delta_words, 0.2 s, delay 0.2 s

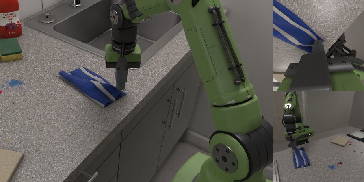R 11 614 812, 0 100 0, 99 0 16, 1. Camera 1565, 6 62 79, 100 -10 0

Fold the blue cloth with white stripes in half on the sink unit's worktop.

R right 5 down 22 away 2 cw 1 open 23
